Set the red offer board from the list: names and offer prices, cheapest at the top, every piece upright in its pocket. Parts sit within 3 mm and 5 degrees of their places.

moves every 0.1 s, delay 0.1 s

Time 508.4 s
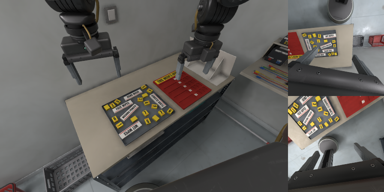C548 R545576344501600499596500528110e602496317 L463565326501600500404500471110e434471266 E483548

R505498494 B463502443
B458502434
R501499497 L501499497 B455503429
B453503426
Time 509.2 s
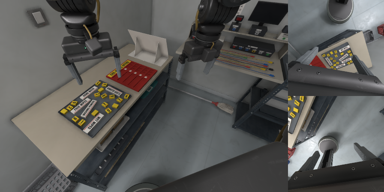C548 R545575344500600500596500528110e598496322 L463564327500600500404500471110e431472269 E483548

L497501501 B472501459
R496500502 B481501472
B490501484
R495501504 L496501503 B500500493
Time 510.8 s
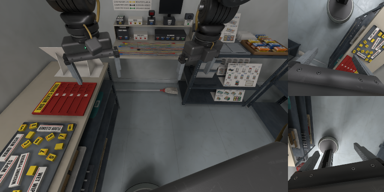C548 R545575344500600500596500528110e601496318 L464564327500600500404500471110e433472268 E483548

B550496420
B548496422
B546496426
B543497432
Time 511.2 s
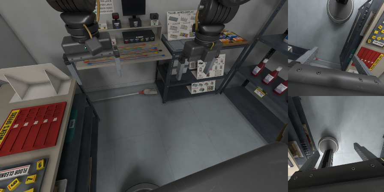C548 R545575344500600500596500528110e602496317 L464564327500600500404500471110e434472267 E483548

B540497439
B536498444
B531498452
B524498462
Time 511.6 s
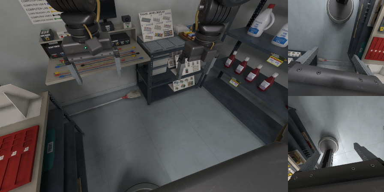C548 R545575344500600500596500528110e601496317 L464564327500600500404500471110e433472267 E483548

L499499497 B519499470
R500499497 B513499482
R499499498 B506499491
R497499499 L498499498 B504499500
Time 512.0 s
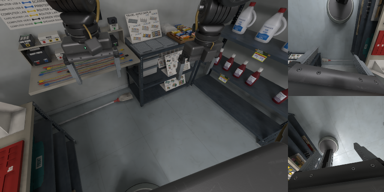C548 R545575344500600500596500528110e601496317 L463564327500600500404500471110e433472267 E483548

B508499510
B516500522
L498502502 B525500534
B533501544
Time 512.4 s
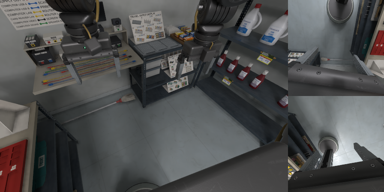C548 R545575344500600501596500528110e600496320 L463564327500600501404500471110e432472269 E483548

L496502505 B539501554
R496501503 L496501503 B545502563
B551503570
B555504576
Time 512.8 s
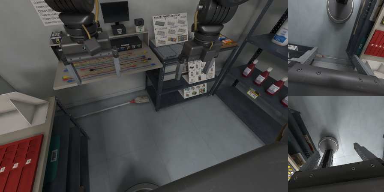C548 R544575344500600500596500528110e603496313 L463564327500600500404500471110e434472267 E483548

B558504578
L498500500 B562505582
R498500501 B563505583
B562505583
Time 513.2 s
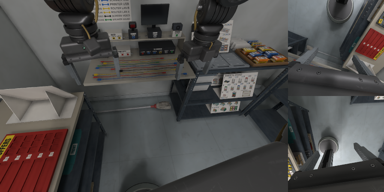C548 R544575344500600500596500528110e600496318 L463564327500600500404500471110e432471267 E483548

B561505580
B560505579
B556505572
B553504568
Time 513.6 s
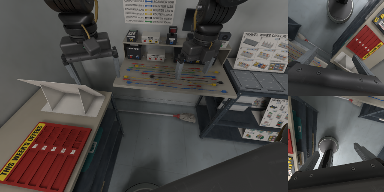C548 R544575344500600500596500528110e600496318 L463564327500600500404500471110e432472267 E483548

B547504558
R501499498 B541503551
B535503543
R502498496 B527502533
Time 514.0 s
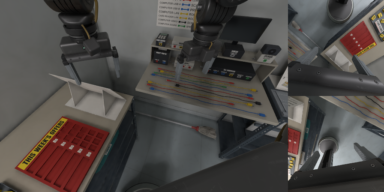C548 R545575344500600500596500528110e601496317 L463565326500600500404500471110e433471267 E483548

L502499497 B520502523
B512502513
R503499497 L504499498
R503499497
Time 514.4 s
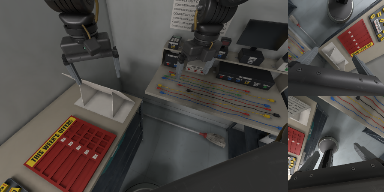C548 R545575344500600500596500528110e601496317 L463565327500600500404500471110e433472267 E483548

hold
hold
hold
hold
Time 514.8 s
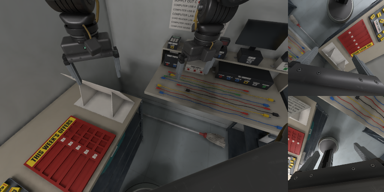C548 R545575344500600500596500528110e601496318 L463564327500600500404500471110e433472268 E483548

hold
hold
hold
hold
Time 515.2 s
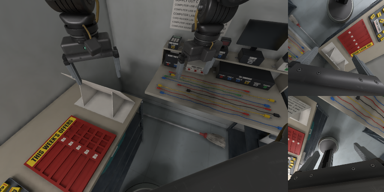C548 R545575344500600500596500528110e600496318 L463564327500600500404500471110e433472268 E483548

hold
B500500500 E504501
E521503
E550508
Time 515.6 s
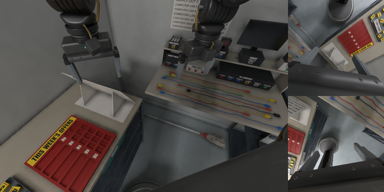C548 R547575343500600500597500526110e603496316 L465564327500600500404500474110e434472269 E484548

E584513
E615518
E635521
E642522
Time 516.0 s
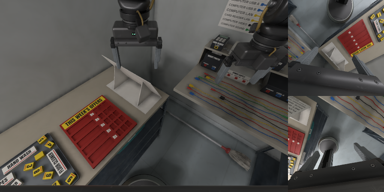C553 R596574305500600500597500476110e631494255 L516563332500600500403500524110e460470297 E513553

E636521
E617518
E587513
E552508
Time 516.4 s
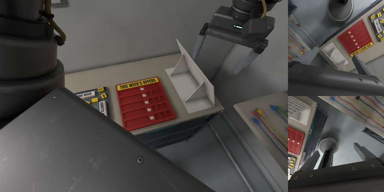C557 R618572256500600500577500436110e627493195 L558562315500600500423500564110e492469307 E539557

hold
hold
hold
hold
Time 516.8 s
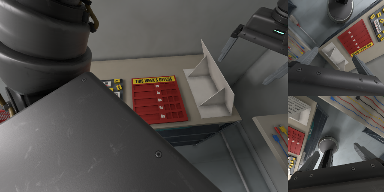C557 R619572246500600500571500430110e624493185 L565561309500600500429500570110e499469308 E544558

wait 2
R505498508501497499460e497496504
R511497517503494498460e496495509
R518495528505491497460
R522495535506489497500
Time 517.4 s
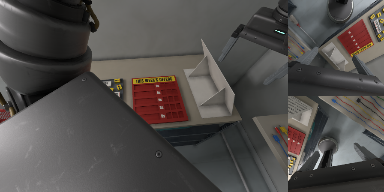C557 R622571250501600502575501433101e623491188 L565561309500600500429500570110e499469308 E544558

R527493541508487497460
R529492545509486496460
R531492547510485496460
R530492546510485497460
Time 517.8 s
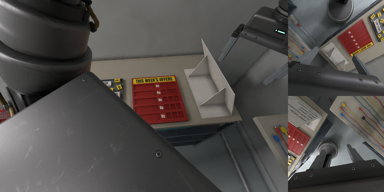C557 R633568266504599513585503448053e622491197 L565561309500600500429500570110e499469308 E544558

R527493542509486498500e506511522
R524493538508487498500e512520521
R518495531507490498500e514525518
R514496523505493499500e513525514
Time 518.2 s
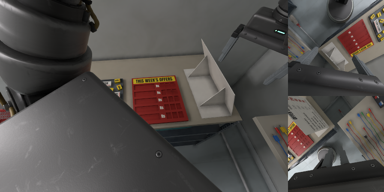C557 R644566283503597525594506466020e626498205 L565561309500600500429500570110e499469308 E544558

R509498513503496499500e509519510
R504498507502498499500e506512505
R501499503
hold
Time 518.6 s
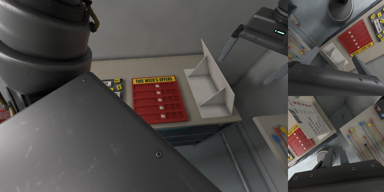C557 R647565288503596529596506471020e628503208 L565561309500600500429500570110e499469308 E544558

hold
hold
hold
L496509501500497500460
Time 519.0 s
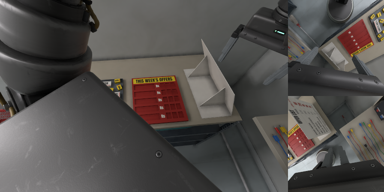C557 R647565288503596529596506471020e629504208 L565561309500600500429500570110e499469308 E544558

L491518502500493500460e501506515
L486529504500488500460e502511526
L483536506500485500460e502514530
L479543507500483500465e504519536
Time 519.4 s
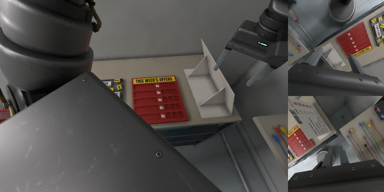C557 R647565288503596529596506471020e629504208 L560572311500600500419500559069e500472316 E544558

L476546507500481500500e504522538
L474547507500480500500e504527542
L473546507500480500500e504530539
L472546508500480500500e503534541
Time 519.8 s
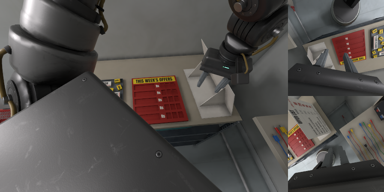C557 R647565288503596529595506471020e629504208 L550590314500600500407500536048e501483332 E544558

L470545509500480500500e502533536
L469544509500480500500e500536536
L468543509500480500500e498539535
L467542509500480500500e495544537
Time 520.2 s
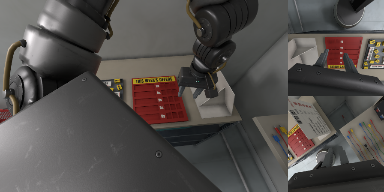C557 R647565288503596529596506471020e629504208 L538608317500600500400500508048e502497347 E544558

L465542510500480500500e492545535
L464540510500481500500e488547534
L462539510501480500500e484548533
L460537511501480500500e478550531
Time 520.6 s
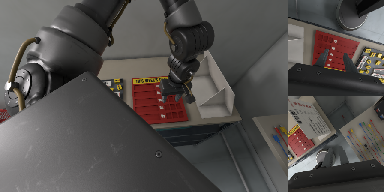C557 R647565288503596529595506471020e629504208 L524625321500600500402500481048e497516361 E544558

L460536511500480500500e473548528
L459534511500480500500e467548526
L457533512500480500500e459549524
L456531512500481500500e451547521
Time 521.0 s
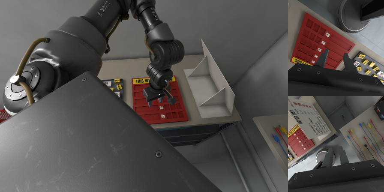C557 R647565288503596529596506471020e629504208 L508639326500600500411500454048e484536372 E544558

L455529513500481500500e447543517
L453527513501480500500e442537512
L453525513501480500500e434537506
L452523513500480500500
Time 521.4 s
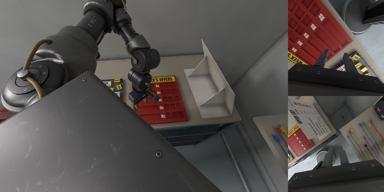C557 R647565288503596529596506471020e629504208 L490650332500600500427500432048e461552377 E544558

L451522514500480500500
L450520515500480500500e420517487
L449518514500480500500e419514479
R500500499 L449516514500480500500e423506474
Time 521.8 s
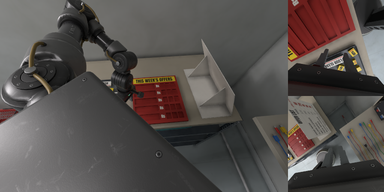C557 R647565288503596529596506471020e629504208 L470658337500600500448500414048e429560373 E544558

L449514515501480500500
L449512515500480500500
L448510514500480500500
L448508514500480500500
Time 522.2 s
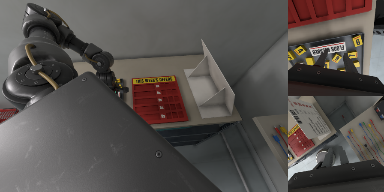C557 R647565288503596529596506471020e629504208 L450663344500600500474500403048e402558361 E544558

L447507515500480500500
L447505515500480500500
L448503515501480500500
L448502515501480500500
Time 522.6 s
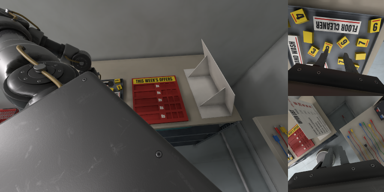C557 R647565288503596529596506471020e629504208 L429666350500600500502500400048e385552346 E544558

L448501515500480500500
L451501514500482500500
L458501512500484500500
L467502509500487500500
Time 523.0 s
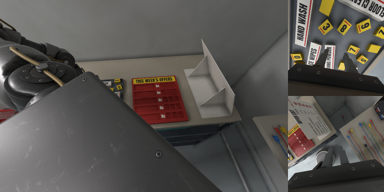C557 R647565288503596529596506471020e629504208 L409666356500600500527500404048e377547336 E544558

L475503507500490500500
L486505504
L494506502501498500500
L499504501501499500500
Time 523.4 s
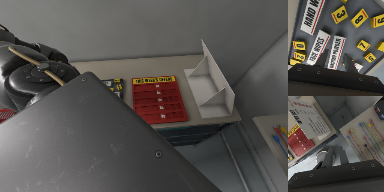C557 R647565288503596529596506471020e629504208 L403668358501600500535500406048e376547335 E544558

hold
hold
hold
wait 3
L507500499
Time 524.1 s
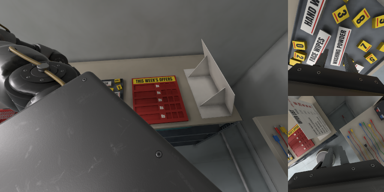C557 R647565288503596529596506471020e629504208 L402668358500600500536500407048e376547335 E544558

L514500497
L516503497
L513506497
L507508499
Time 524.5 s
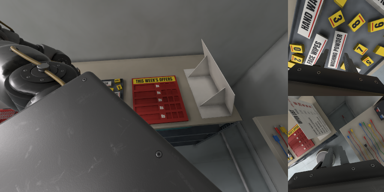C557 R647565288503596529595506471020e629504208 L408670357500600500536500407048e378548338 E544558

L503506500
L500504500
hold
hold
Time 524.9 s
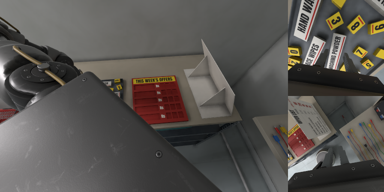C557 R647565288503596529596506471020e629504208 L408671357500600500536500407048e379549340 E544558

hold
L500504500
L501509501
L501512501
L500512501
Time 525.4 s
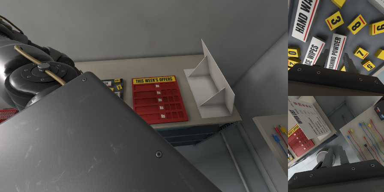C557 R647565288503596529596506471020e629504208 L409674357500600500536500407048e381550342 E544558

L500509500e508503510
Le505500508
L500501499
L500500500500499500500
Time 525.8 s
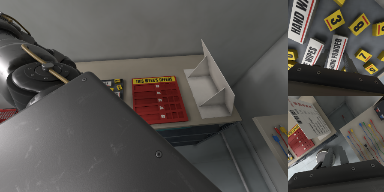C557 R647565288503596529595506471020e629504208 L409677357500600500536500407048e383551345 E544558

hold
L500500500500500500484
hold
hold
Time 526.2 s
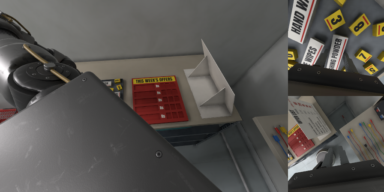C557 R647565288503596529595506471020e629504208 L409677357500600500536500407040e383551345 E544558

hold
hold
L500500500500500500492
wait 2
L500490500
L502480501
